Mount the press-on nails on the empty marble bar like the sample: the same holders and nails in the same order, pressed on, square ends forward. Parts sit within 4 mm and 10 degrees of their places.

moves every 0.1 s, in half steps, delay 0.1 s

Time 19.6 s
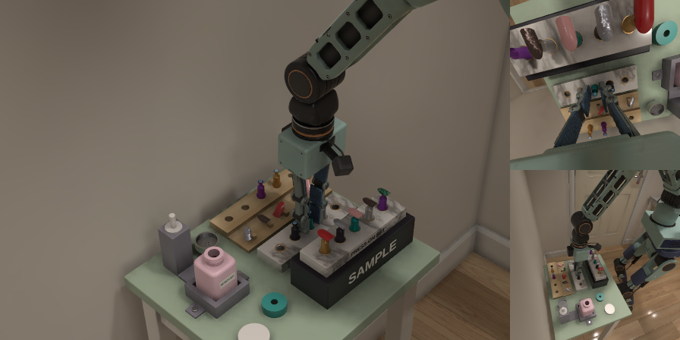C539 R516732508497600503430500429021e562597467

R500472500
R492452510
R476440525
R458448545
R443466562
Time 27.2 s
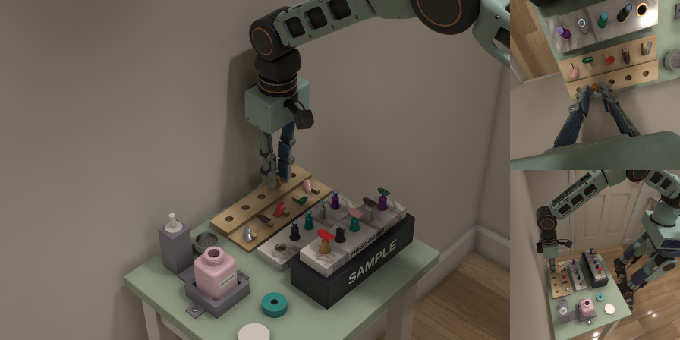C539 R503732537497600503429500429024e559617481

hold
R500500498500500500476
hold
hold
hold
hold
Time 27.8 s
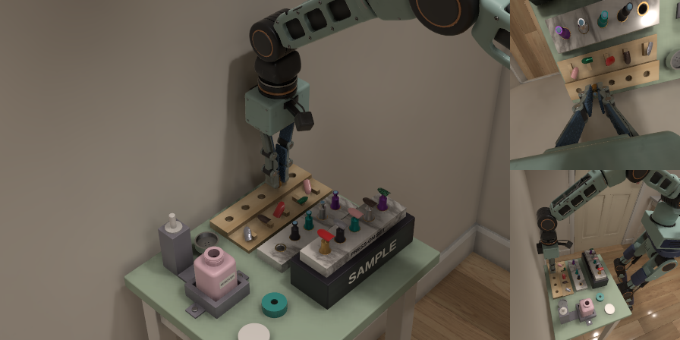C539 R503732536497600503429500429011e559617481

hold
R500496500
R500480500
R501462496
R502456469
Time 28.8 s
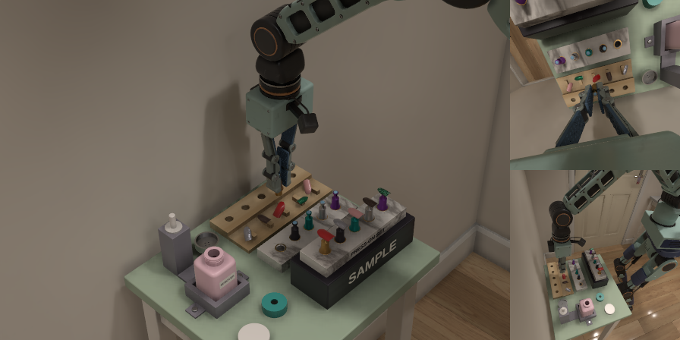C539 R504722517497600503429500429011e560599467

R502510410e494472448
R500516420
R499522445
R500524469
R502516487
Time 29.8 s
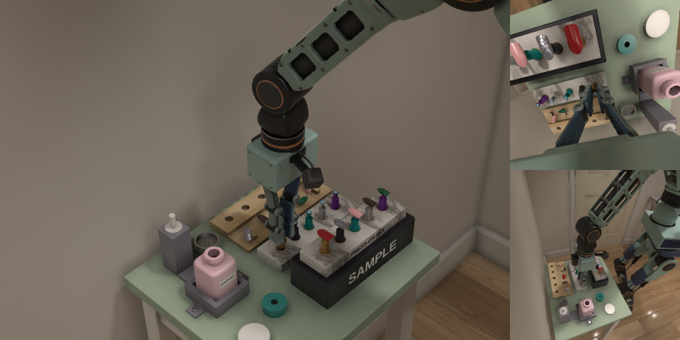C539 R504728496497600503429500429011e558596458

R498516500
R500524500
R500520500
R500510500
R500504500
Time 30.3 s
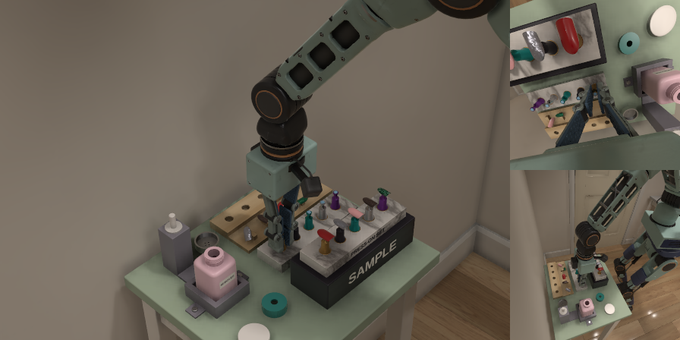C539 R504732496497600503429500429011e556599459

hold
hold
R500504500500498500510
hold
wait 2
R500484500
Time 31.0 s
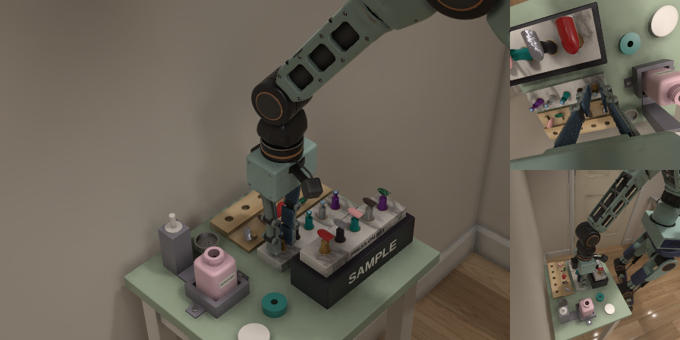C539 R504732496497600503430500429021e556599459

R498460500
R496442509
R491438526
R483452550498498498500
R477480570497496496500
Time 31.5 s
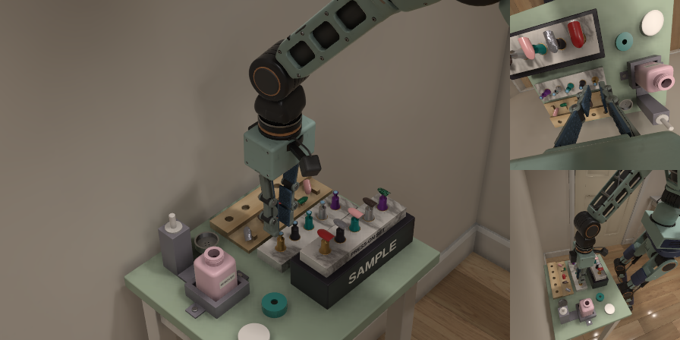C539 R503721499497600503430500429021e560594458

R474514573497496496500
R479544557497496496500
R487552535
R495546515
R498528502
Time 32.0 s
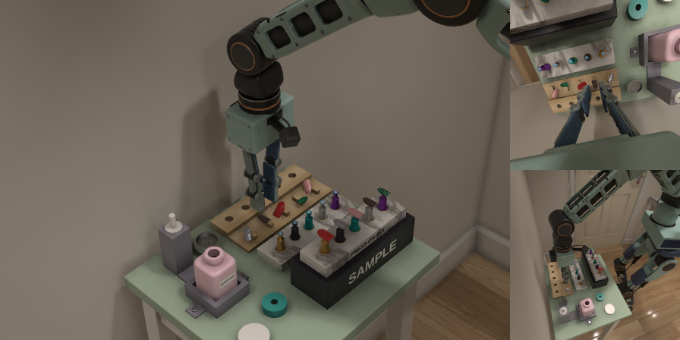C539 R497726514500600500432500427021e556608469

R500512500
hold
hold
hold
R500512500500496500500
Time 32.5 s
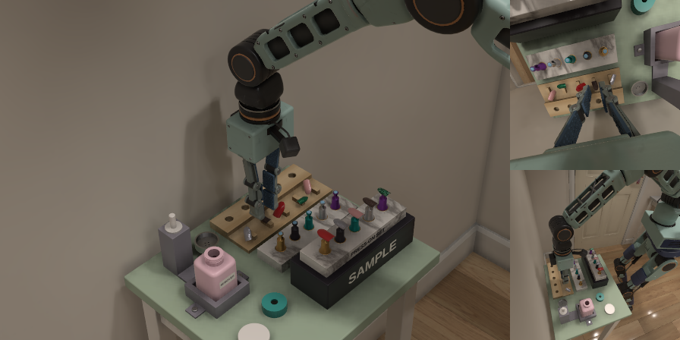C539 R497729515500600501432500427021e555610469

R500522500498494500500
R500526500
R498522500500498500500
R498516498
R500508498
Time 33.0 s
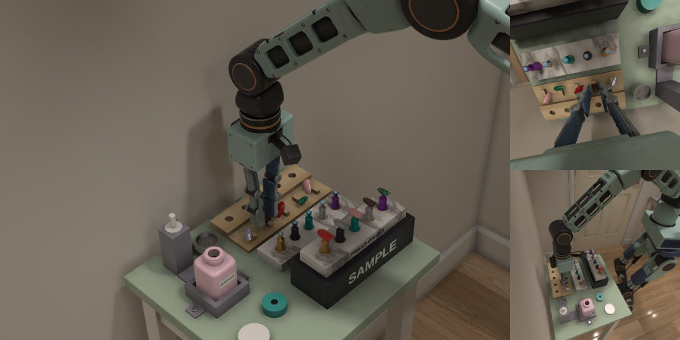C539 R497734515500600500434500425021e554613471

hold
hold
hold
R500500500500500500490
hold
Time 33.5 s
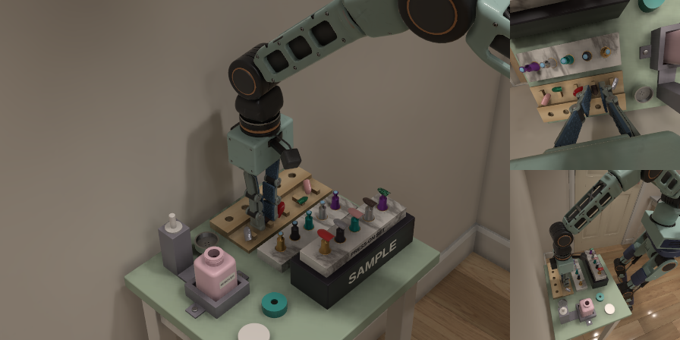C539 R497735514500600500435500424020e554613471

hold
hold
R500490500
R500474500
R508454500
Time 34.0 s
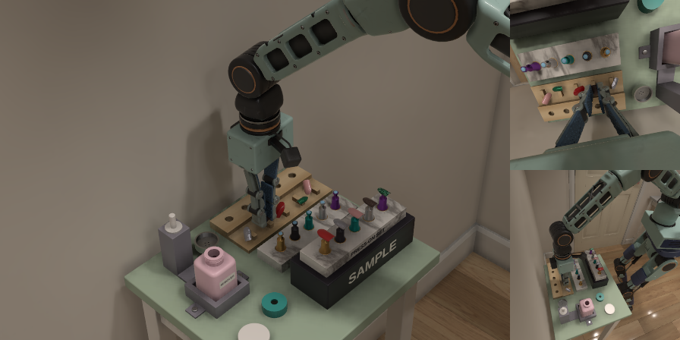C539 R497733514500600500435500424012e554612470

R523438502500502500500
R547436501500506500494
R573452498500506498494
R583478498500506498494
R584502500500506498500
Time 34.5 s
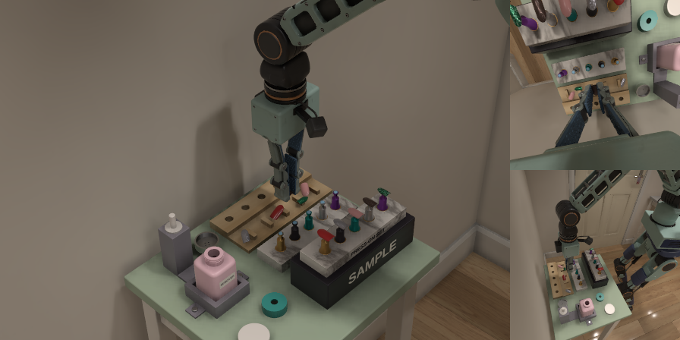C539 R509720514500600501432500427012e562599468

R569518500498506498500
R539526500
R516524501
R504512499502500500500
hold
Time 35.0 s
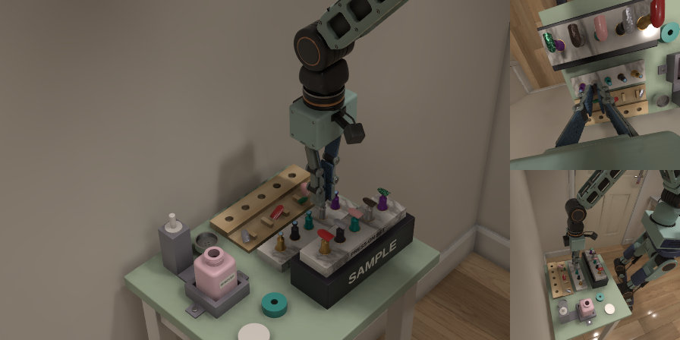C539 R522725514500600500430500429011e567594470

hold
R500502500
R500504500
R500508500
R500514500
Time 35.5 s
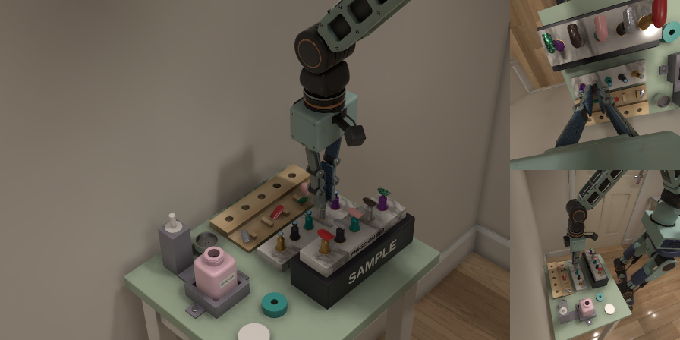C539 R522725514500600500430500429011e567594470

R500518500
R500518498
R502522498
R504524497498500498500
R504522497
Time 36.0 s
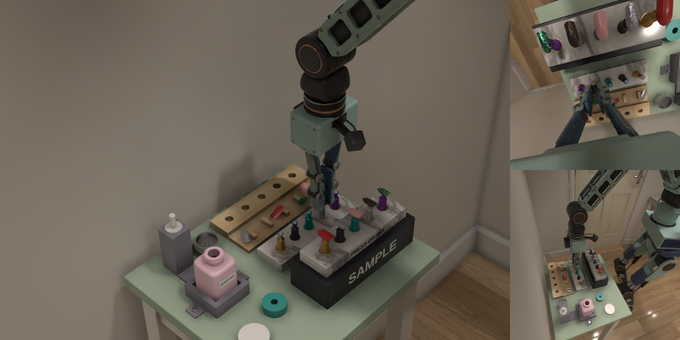C539 R522727514499600501430500429011e566595470

hold
hold
R502510498
R502498500
R502490500
R502486500
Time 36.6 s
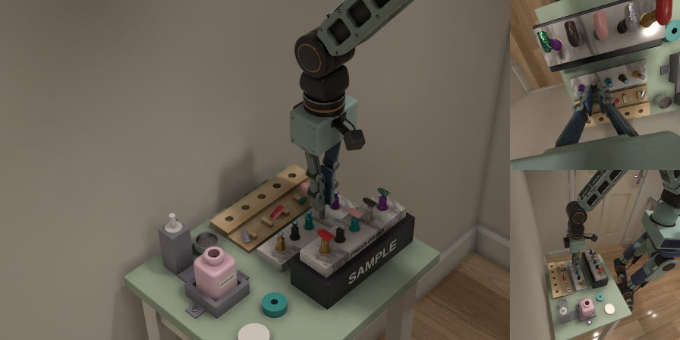C539 R522727514500600500430500429011e566595470

R500490500
R500496500
hold
hold
hold
R502510498
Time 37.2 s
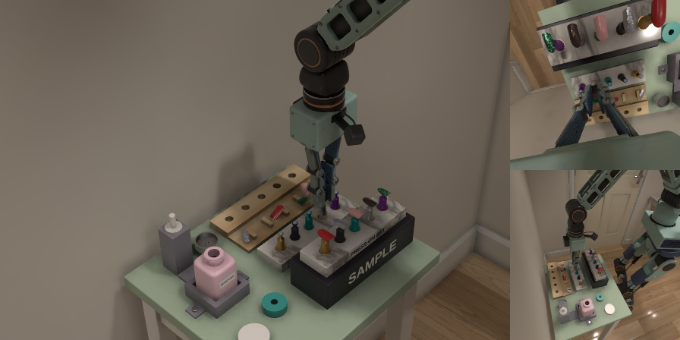C539 R522725514500600500430500429011e567594470

R502516498500502500510
R500514498500502500508
R500504500500500500500
R500500500
R500496500
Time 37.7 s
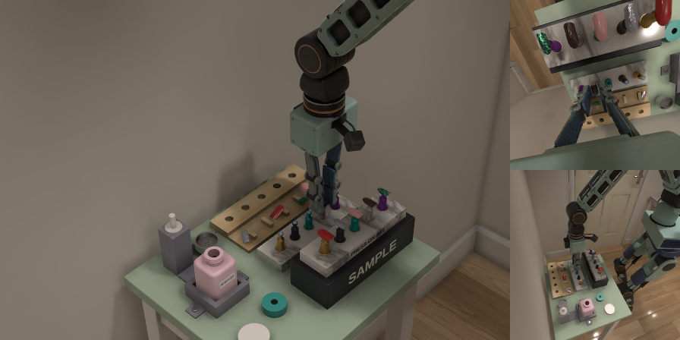C539 R522727514500600500429500429019e566595470

R500482500
R500466500
R500470500
R498484500500496500500e500494490
R486484503500478500500
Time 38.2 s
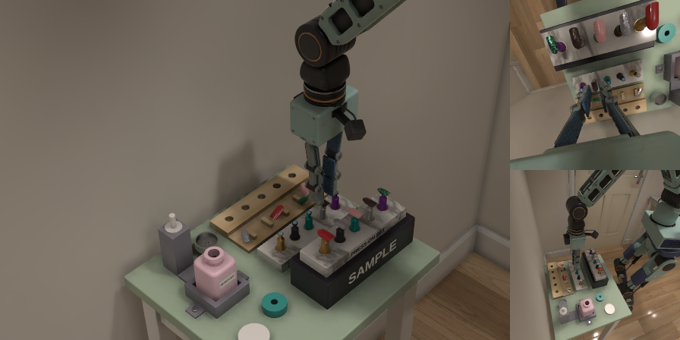C539 R522722514500600500429500429019e568592469

R471474506500456500500
R457478511500430500500
R449494510500410500500
R445508511500402500500
R447520511500400500500
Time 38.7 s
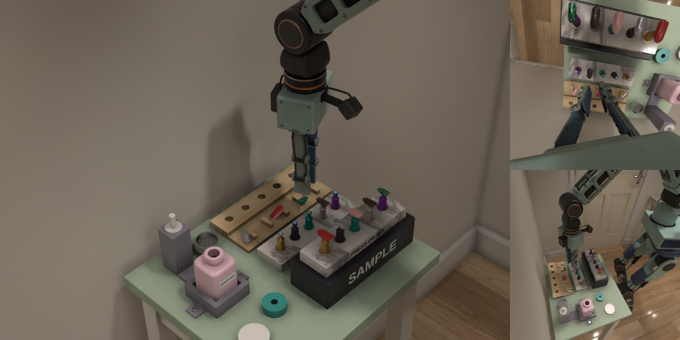C539 R513717516500600500472500404019e568594472

R457530509500400500500
R467538507498402502500
R478540504498416502500
R490536502500436502500
R496526499500464502500
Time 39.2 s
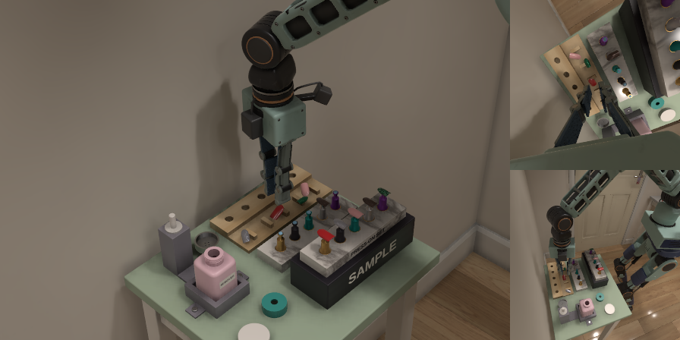C539 R503726518501600499558499419019e565607481

R500518500
R500510500
hold
hold
hold
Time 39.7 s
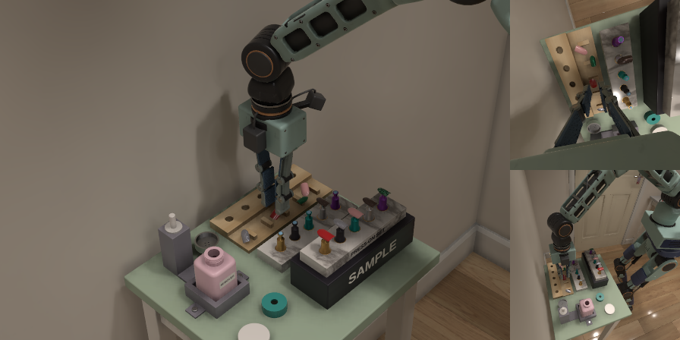C539 R502730518500600500570500429019e565609483

R498504502
R499510504502502500500
R498524502
R498532500500502500500
R500524500
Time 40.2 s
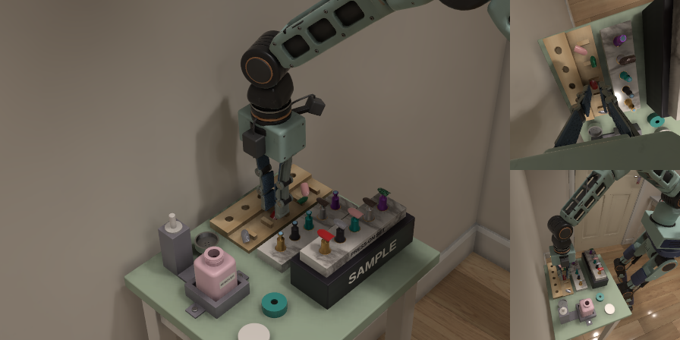C539 R502734518500600500570500428019e564611483

R500510500500500500494
R500502500
hold
hold
R500498500
R500482500
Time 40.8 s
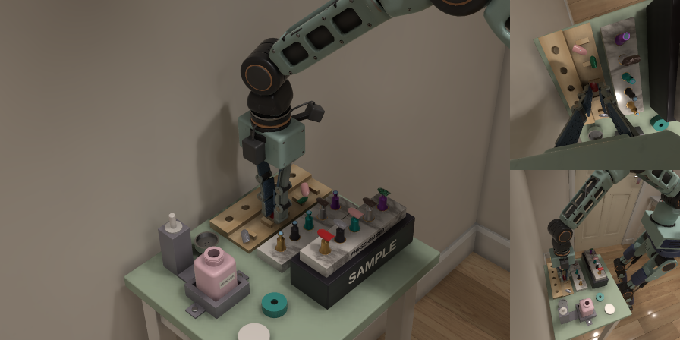C539 R502736518500600500570500428016e563613483

R500466500
R500470500
R502484502500496500500
R504490501500480500500
R509490502500458500500
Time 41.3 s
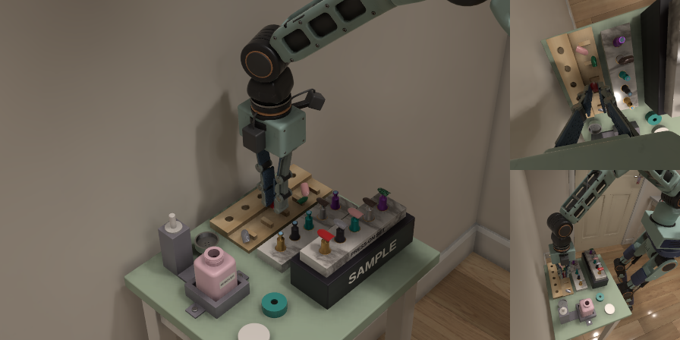C539 R502730518500600500572500430016e564610483

R513494502498428500500
R517498503498408500500
R515502503500400500500
R511506504500398500500
R509510502498398500500
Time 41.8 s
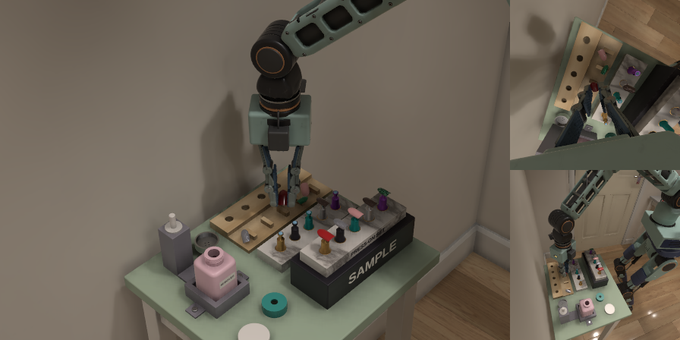C539 R505729519500600500600500499016e570609488

R507510503498400500500
R504508501500414502500
R502508500500434502500
R500508500500464500500
R500508500500488500500
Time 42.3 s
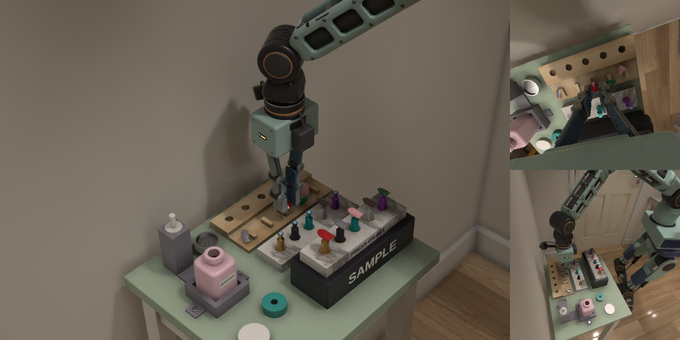C539 R507732519500600500573500569016e575612494

R500514498
R500520500
R498522500
R500518500500500500497
hold
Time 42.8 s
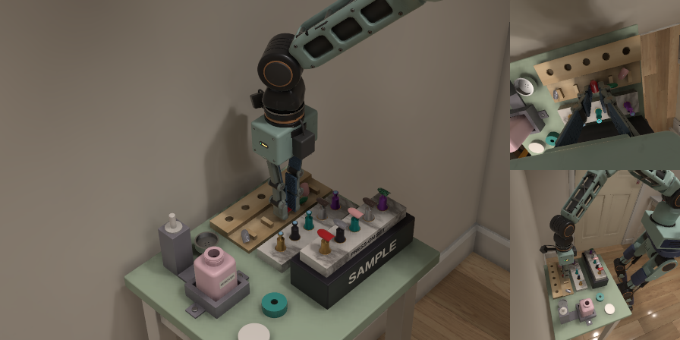C539 R507735519500600500571500570016e575615495

hold
R500506500
R500502500500500498508
hold
hold
R500498500
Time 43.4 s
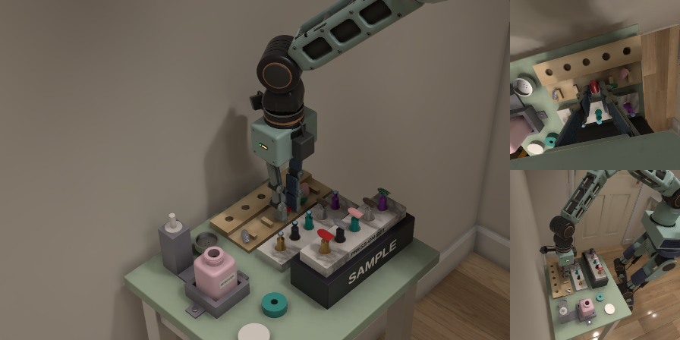C539 R507736519500600500571500571024e574615495

R500496500
R498486500
R496476503
R493476505
R493486507
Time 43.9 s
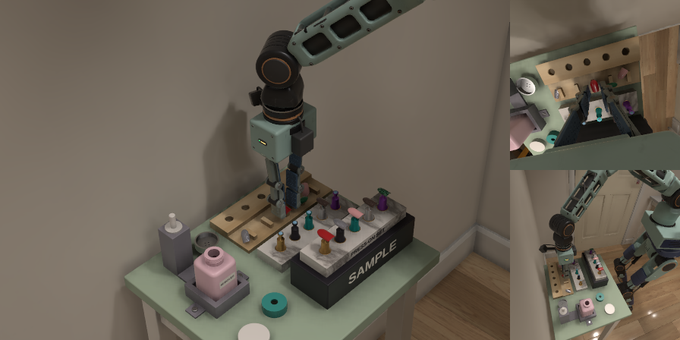C539 R506733520500600500571500571024e575614494

R495494505
hold
hold
hold
R495504505500498500497
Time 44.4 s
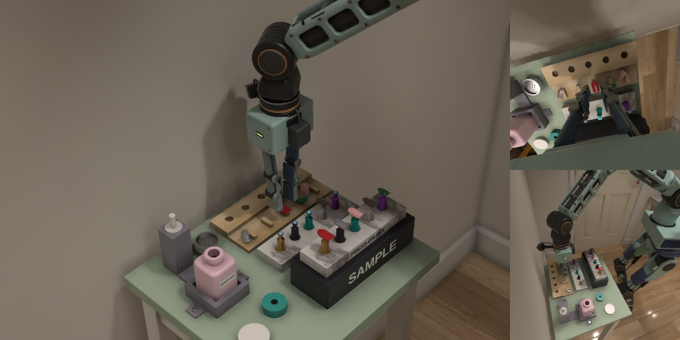C539 R505731521500600500571500571024e575614494

R492510512
R493518507
R496522503
R500518500
R500510502500500502500
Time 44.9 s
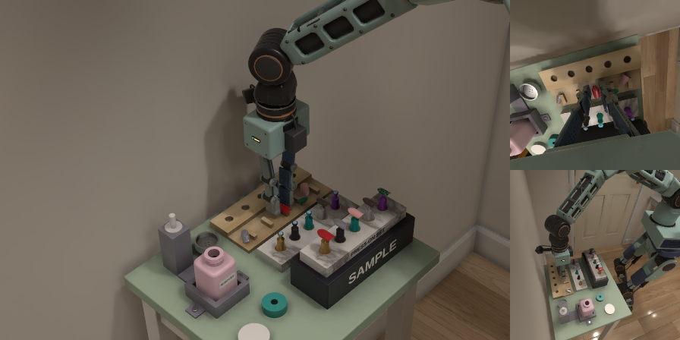C539 R504735522501600500570500571021e573617495

hold
hold
hold
R500500500500500500493
hold
hold
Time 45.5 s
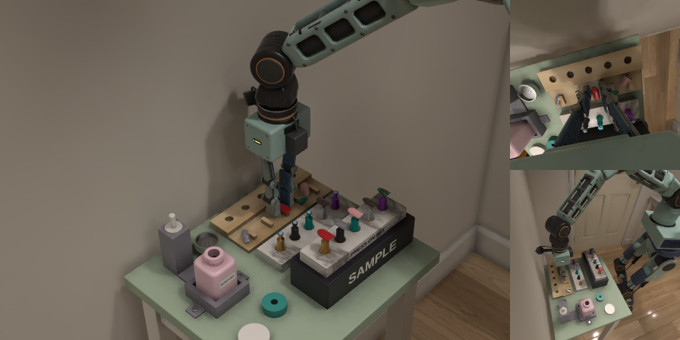C539 R504735522500600500570500571021e573618495

hold
R500492500
R500480498
hold
R498502498
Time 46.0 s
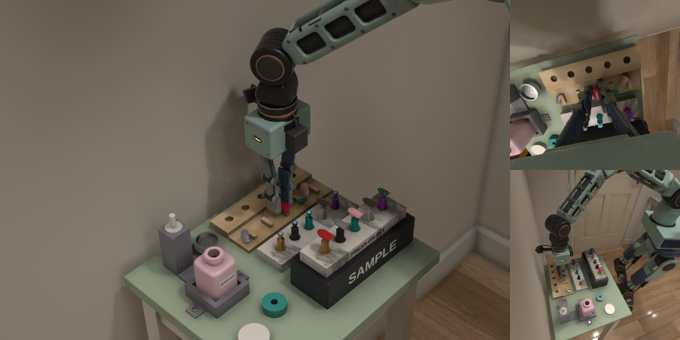C539 R504733522500600500570500571016e574616495

R496516501500502498500
R498518500
R500512500500500500508
hold
hold
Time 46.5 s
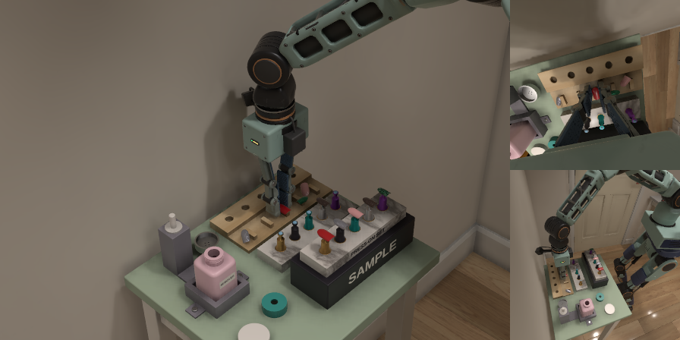C539 R504736522500600500571500571016e572618495

hold
R502492500
R504480497
R505474495
R508480490
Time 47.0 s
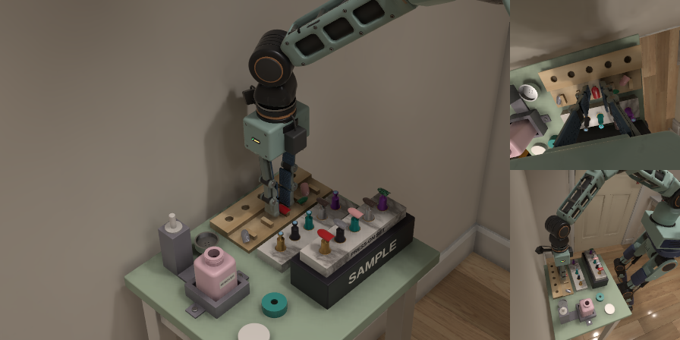C539 R504734522500600500571500571024e573617495

R509490492
hold
R500500500
hold
hold
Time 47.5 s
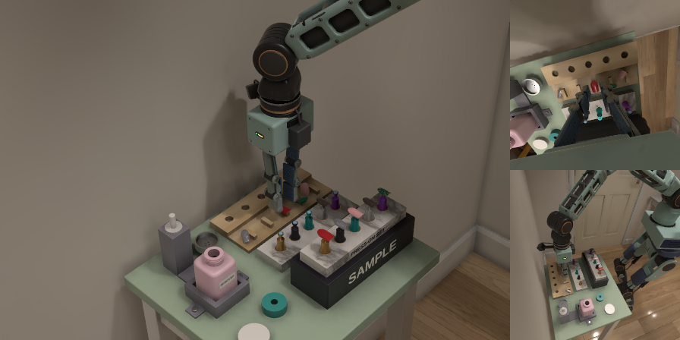C539 R505731521500600500571500571024e575614495

R500514498
R500528500
R500524500
R500510500
hold
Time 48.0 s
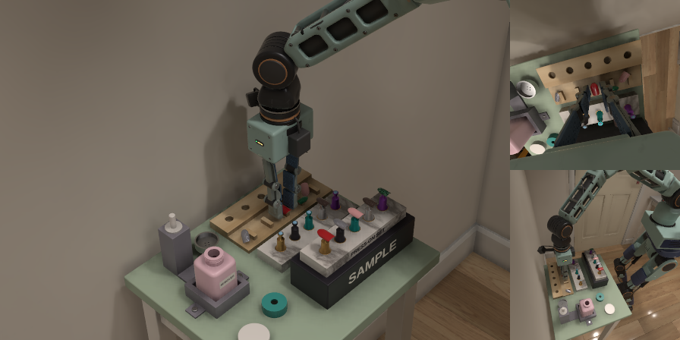C539 R505735521500600500571500571024e574616495

hold
R500500500500500500490
hold
hold
hold
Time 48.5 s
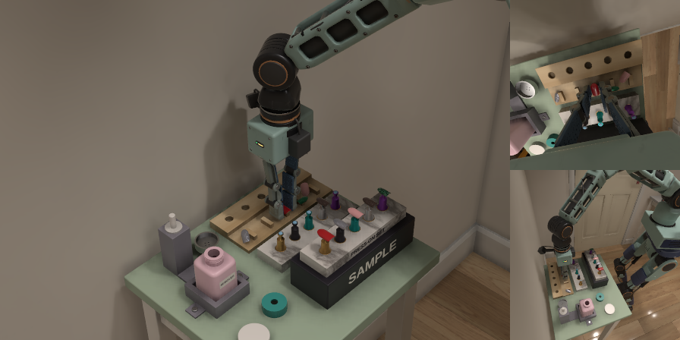C539 R505735520500600500571500571016e574616495

R500498500
R500482500
R500464498
R499444486
R498434468500500500492
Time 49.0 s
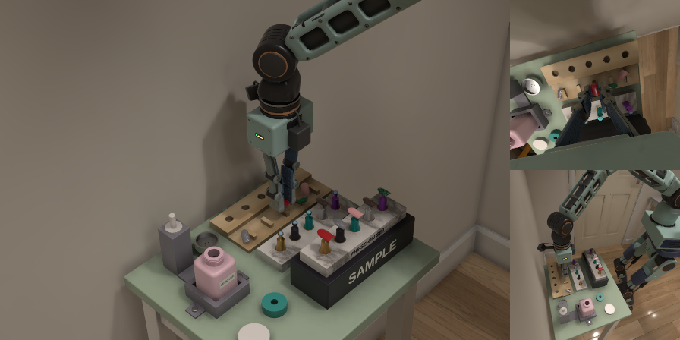C539 R505728519500600500571500571015e575611494

R497444442500498500492e504444467
R494466420500500500492
R495490413
R497510423
R498524447
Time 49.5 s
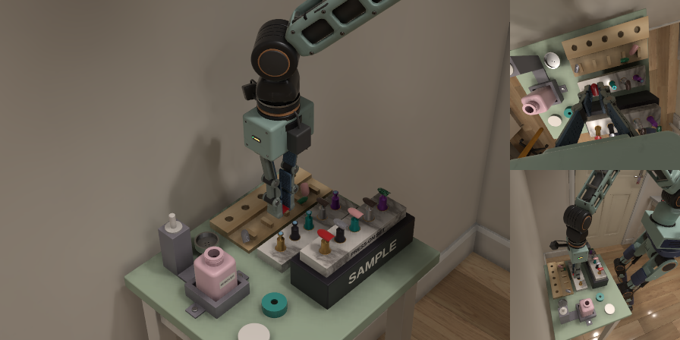C539 R504720502500600501571500571014e575601486

R497526474
R498518490
hold
hold
hold
R500506500
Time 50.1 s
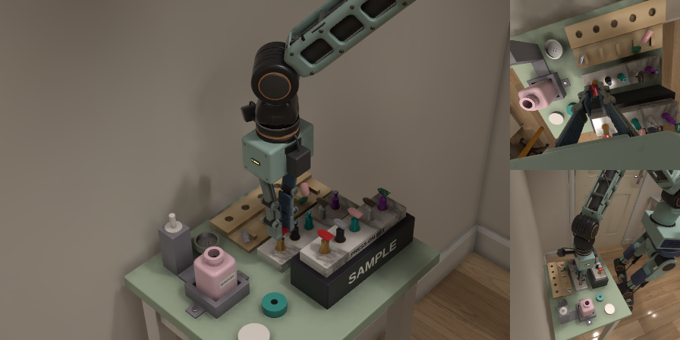C539 R504725496500600500571500571014e573601484

R500510500
R500516500
R500518500
R500518500
R502520500
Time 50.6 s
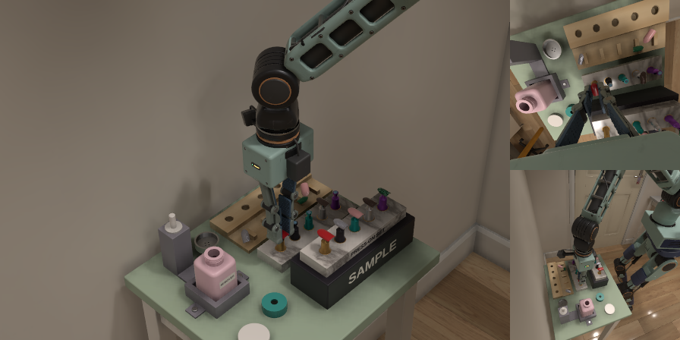C539 R503727496499600500571500571014e572602484

R502522500498498498500
hold
hold
hold
R502508500
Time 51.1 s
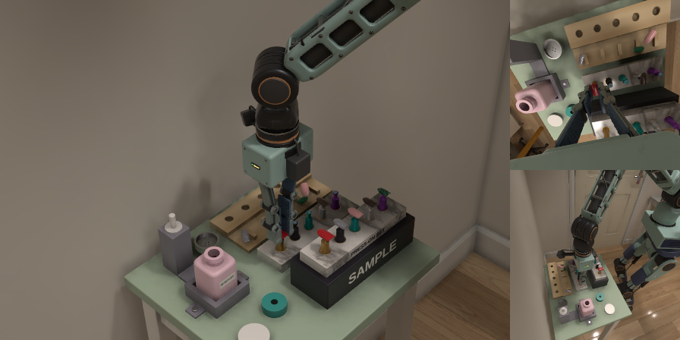C539 R503727496499600500570501571014e572603485

R502498500
R500490500
R500484500
hold
hold
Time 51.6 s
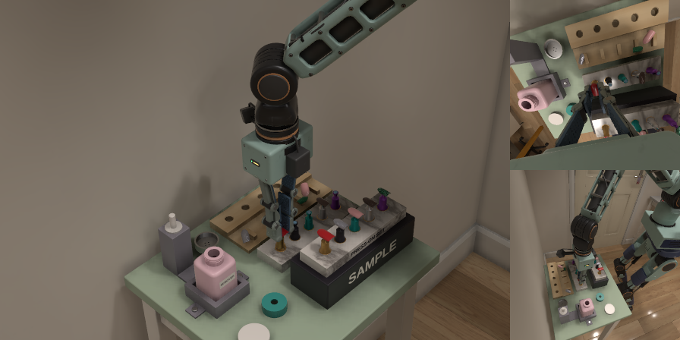C539 R503725496500600500570500571014e573602485

hold
hold
R500508500
R500516500502502500510
R500514500502502500509
R500504500500500500500
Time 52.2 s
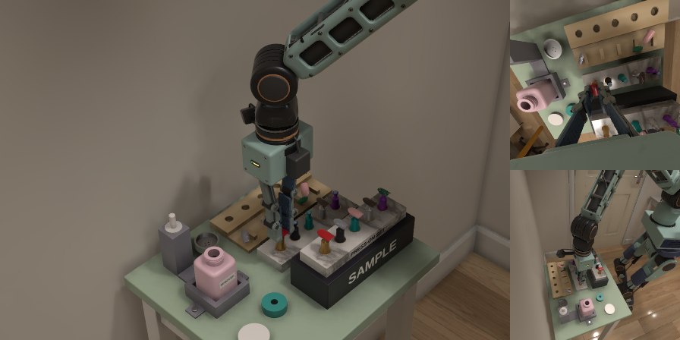C539 R504726496500600500571500571015e572602485

hold
R500496502
R500482500
R500466500
R500470500
